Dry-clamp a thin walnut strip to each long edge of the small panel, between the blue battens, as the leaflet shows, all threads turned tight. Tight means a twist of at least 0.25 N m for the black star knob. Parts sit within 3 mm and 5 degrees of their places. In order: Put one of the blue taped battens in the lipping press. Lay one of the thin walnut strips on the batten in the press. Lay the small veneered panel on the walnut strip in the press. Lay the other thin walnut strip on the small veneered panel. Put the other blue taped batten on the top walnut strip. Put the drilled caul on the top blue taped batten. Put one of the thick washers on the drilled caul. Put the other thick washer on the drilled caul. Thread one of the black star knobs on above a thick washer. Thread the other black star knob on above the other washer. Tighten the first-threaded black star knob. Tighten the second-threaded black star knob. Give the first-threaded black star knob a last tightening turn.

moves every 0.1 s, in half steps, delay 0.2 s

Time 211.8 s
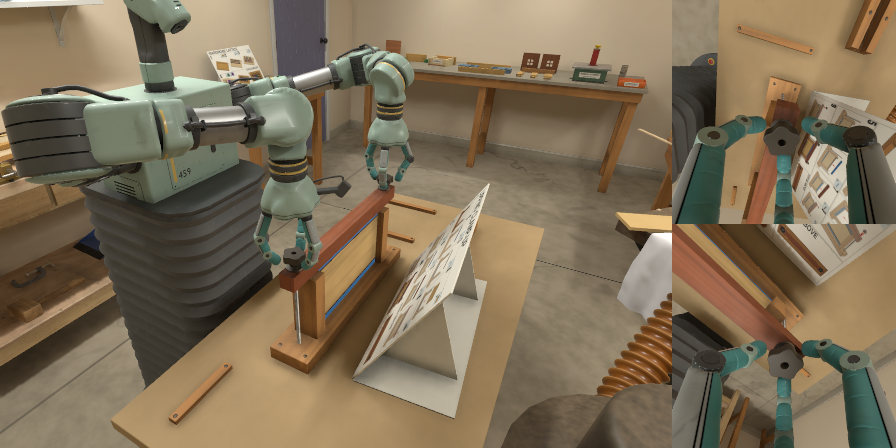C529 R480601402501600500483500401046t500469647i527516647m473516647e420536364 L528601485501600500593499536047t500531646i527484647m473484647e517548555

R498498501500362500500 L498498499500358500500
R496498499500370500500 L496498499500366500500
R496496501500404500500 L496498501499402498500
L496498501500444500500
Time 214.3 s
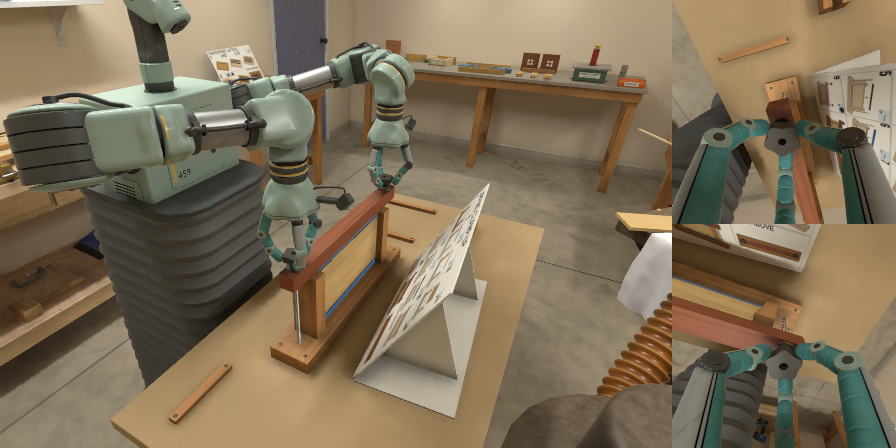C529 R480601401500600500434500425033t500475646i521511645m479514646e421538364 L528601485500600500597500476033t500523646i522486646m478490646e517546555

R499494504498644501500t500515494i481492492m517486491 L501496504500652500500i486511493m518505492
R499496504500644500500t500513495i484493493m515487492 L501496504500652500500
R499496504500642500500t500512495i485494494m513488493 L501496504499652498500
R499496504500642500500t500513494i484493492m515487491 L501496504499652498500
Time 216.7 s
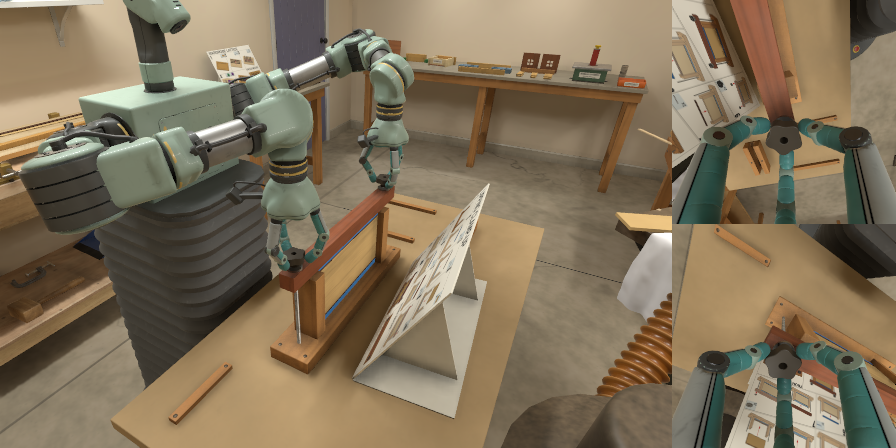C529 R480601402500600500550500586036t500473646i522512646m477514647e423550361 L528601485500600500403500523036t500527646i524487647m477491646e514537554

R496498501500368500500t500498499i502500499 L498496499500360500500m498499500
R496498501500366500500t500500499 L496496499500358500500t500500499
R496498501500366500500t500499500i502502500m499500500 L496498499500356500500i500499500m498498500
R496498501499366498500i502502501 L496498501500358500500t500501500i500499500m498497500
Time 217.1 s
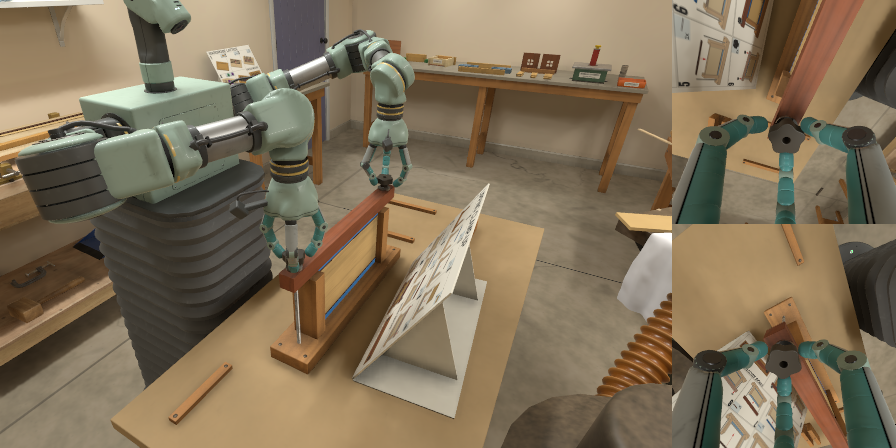C529 R481601402500600500485500599042t500470646i524513646m474515647e423547362 L529601485500600500412500453042t500530646i527486647m475489646e514538554

R496498501499364498500t500499501i502502501m499500500 L498498501499358498500t500501501m498497500
R498498501500364500500t500499501 L498498501499358498500i501499500m499497500
R498496501500364500500 L498498501499356498500
R498498501500366500500 L496498501500356500500
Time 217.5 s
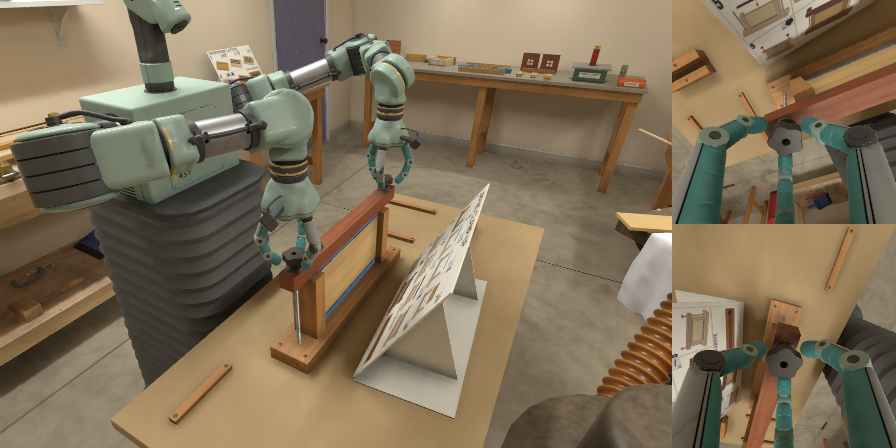C529 R480601402500600500423500563045t500469646i526515646m474515647e422544362 L528601485500600500470500405045t500531646i526485647m473486646e515540554

R498498501500366500500 L496498501500356500500
R496498501500366500500 L496498501500358500500
R496496501500364500500 L496498501500358500500
R498496499500364500500 L498496501499358498500t500501500
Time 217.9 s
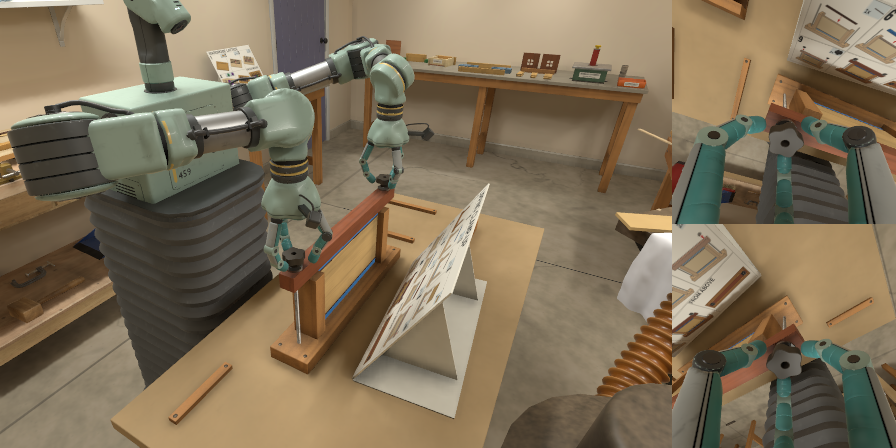C529 R481601402500600500400500495046t500469647i527515646m473515647e421541363 L528601485500600500546500411047t500531646i527484647m473485646e516543555

R498496499500364500500 L498496501499356498500
R498498499499366498500 L498496499499356498500
R496498501502366499500 L498498499498356501500
R496498501500366500500 L496498499498358501500e505516496
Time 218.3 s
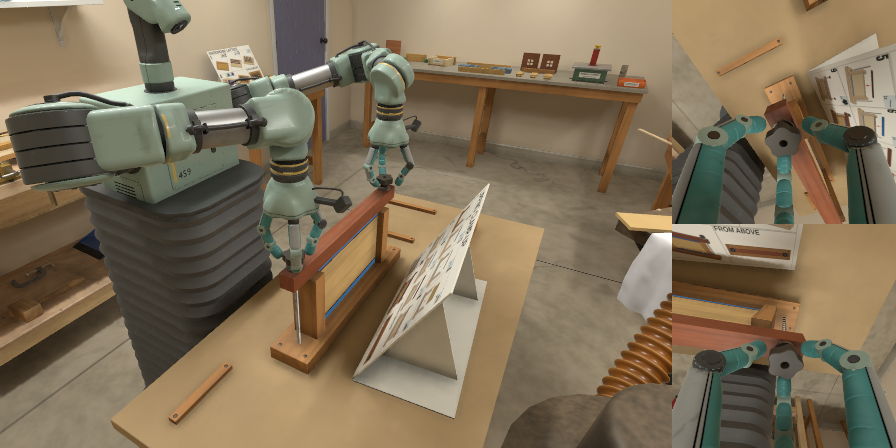C529 R481601402500600500429500429046t500469647i527515646m473515647e421538364 L529601485501600500595499469047t500532646i527484647m473485646e516545555

R498498501500364500500 L498498501498358501500
R498498501500364500500 L496498501500358500500
R496498501500364500500 L498498501500356500500
R498498501500366500500 L498496501500356500500
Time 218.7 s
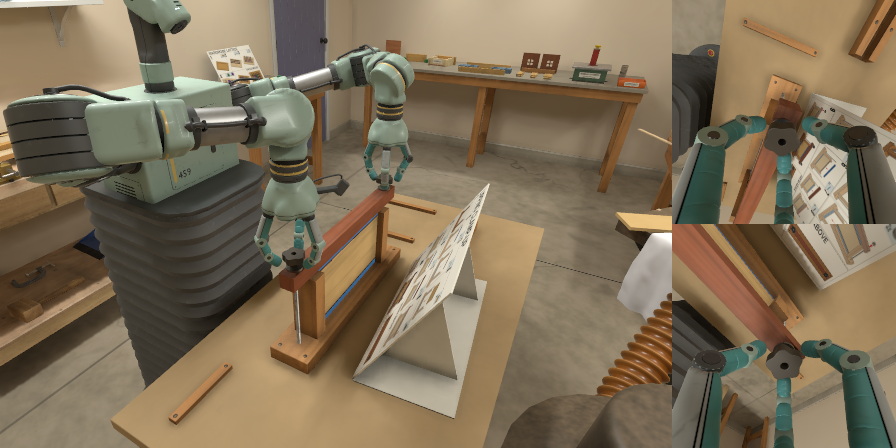C529 R481601402500600500495500400046t500469647i527515646m473515647e421536364 L528601485500600500590500545047t500532646i527484647m473485646e517548555

R498498499500366500500 L498498501500356500500
R498498499500366500500 L498496501500356500500
R496496501500386500500 L496498501500380500500
R496496501500426500500 L496496499500422500500
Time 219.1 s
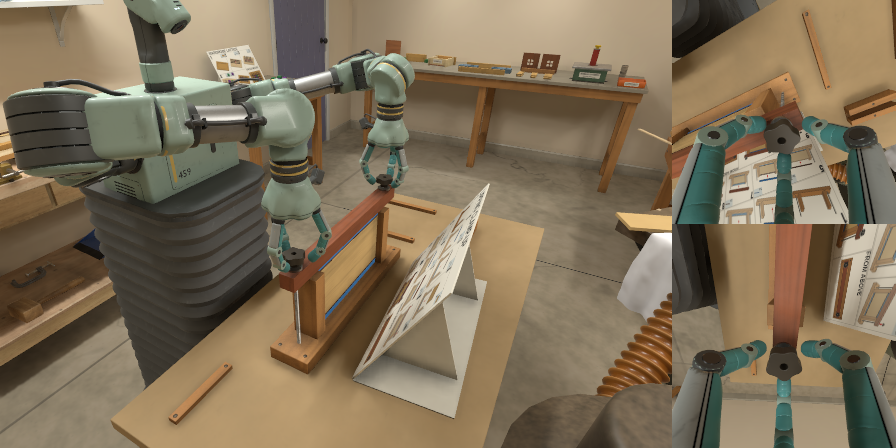C529 R481601402500600500556500417046t500469647i527515646m473515647e421535365 L529601485500600500541500591047t500532646i527484647m473485646e518551554

hold
hold
L498498501
hold
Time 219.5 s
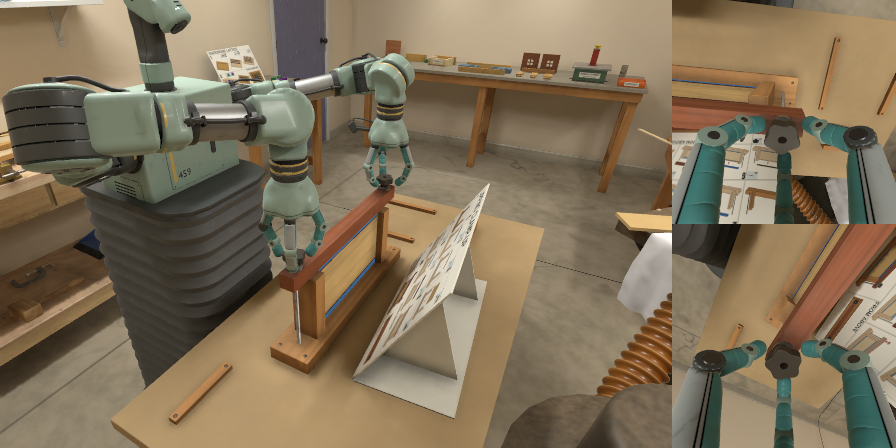C529 R480601402500600500589500453046t500469647i527515646m473515647e420534365 L528601485500600500490500600047t500532646i527484647m473485646e519554554

hold
hold
L496498499
hold
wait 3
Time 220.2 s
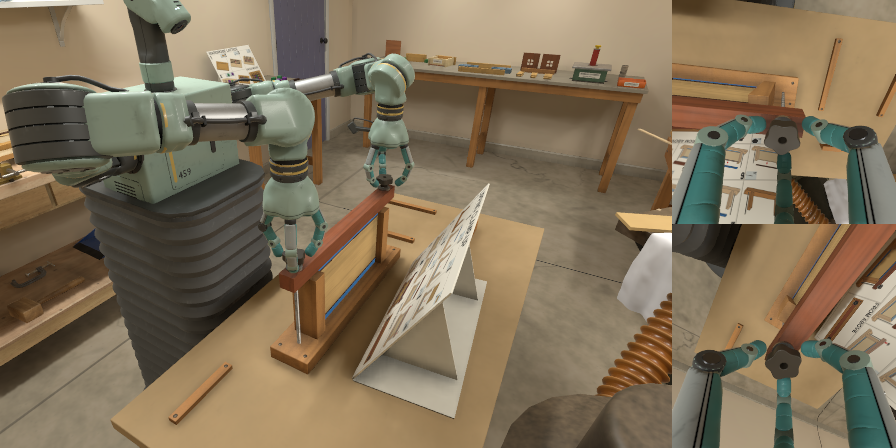C529 R480601402500600500589500455046t500469647i527515646m473515647e420534365 L528601485500600500489500599047t500532646i527484647m473485646e519554554

Rt500506500i496498500m504497500 L496496501499502498500t500495500i495503500m504502500
R498498501500510500500 L498496501499510498500
R498498501502544499500t500506500m505498500 L498496501500546500500
R498498501500582500500t500504500i496498500m504498500 L498498501500588500500t500495500i499500500m504502500
R498498501500610500500t500504498i497498499m504498498 L498498501500620500500m504502500
R498498501500624500500t500508497i492495497m508494496 L498498501500636500500t500497499i494504498m504502499
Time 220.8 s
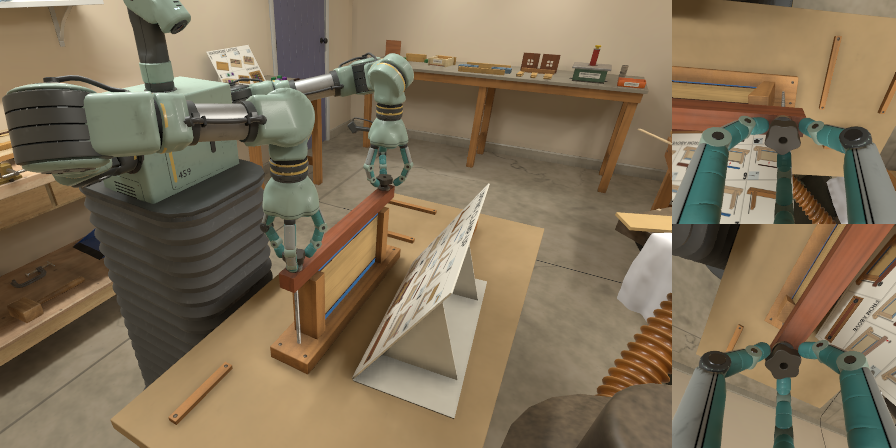C529 R480601402500600500586500449038t500474647i523513646m476514647e420534365 L528601485501600500495500600039t500527646i524486647m476486646e518553554

R498498501500628500500t500511495i488494494m511491494 L498498501500640500500t500490496i484510493m512507494
R498498501499630498500t500510496i488494495 L498498499502642499500t500484492i477516487m520511488
R498498501499630498500i489494495 L498496501500642500500t500486494i479515489m519510490
R496498501500632500500 L498496501500642500500t500487494i481514489m518508491
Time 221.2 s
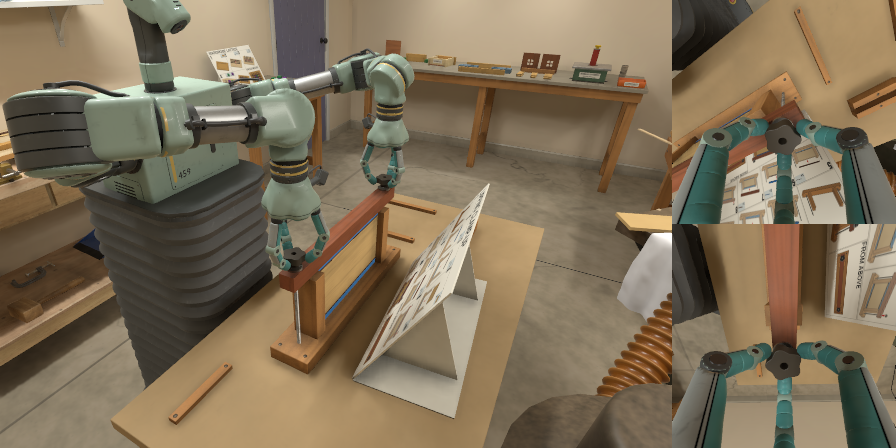C529 R480601402500600500540500409034t500475647i522513646m478513646e421535365 L528602485500600500559500581034t500524646i522485647m479488646e518551554

R496498501500632500500t500510496m511492495 L499496502500642500500m517508492
R496498501500632500500 L499496502499642498500t500488495i481515490
R497498503500632500500 L499496502499642498500m518507492
R497496503500630500500 L499496502500642500500
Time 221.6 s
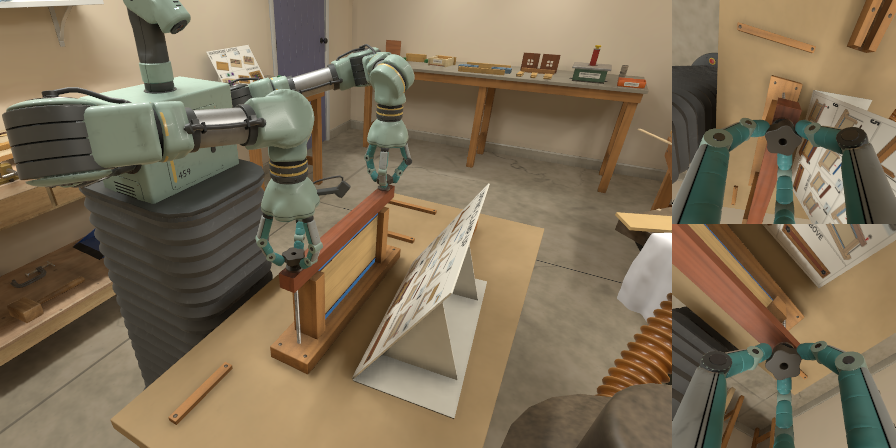C529 R480601402500600500480500402034t500475646i522513646m478513646e421537364 L528602485500600500597500526033t500523645i521485646m479489645e517548554

R497498503500632500500 L499496502500642500500
R499498502500632500500t500511496i487493495m511491495 L501496502500644500500
R499498502500632500500t500513495i485492494m512489494 L501496502499644498500
R497498503500630500500t500510496i488494495m509491495 L501496502499644498500i483516490
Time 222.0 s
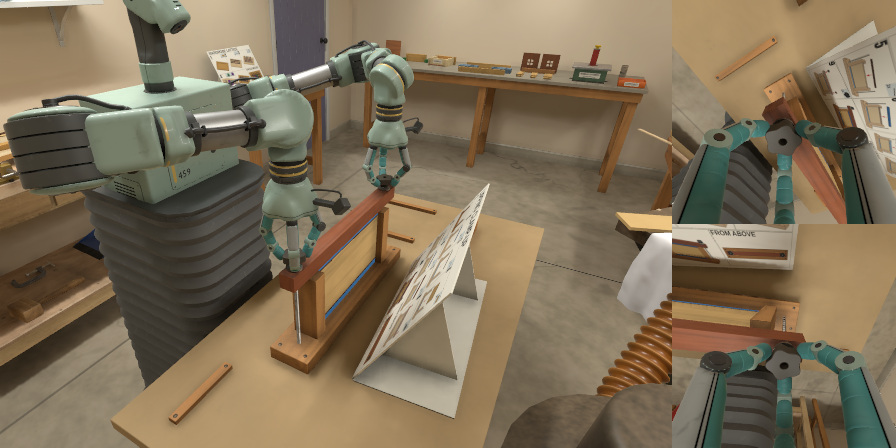C529 R480601402500600500415500447034t500475646i522512646m479513646e421539363 L528602485500600500582500443033t500523645i521485646m479489645e516545554

R499498502500630500500t500512495i486493494m511490494e504508499 L501496502499642498500
R499498502500630500500t500513494i485492493m513489493 L501496502500642500500
R499498502501632502500t500515494i483491492m514488493 L502496501500642500500m519506492
R499498502501632502500 L502496501500642500500
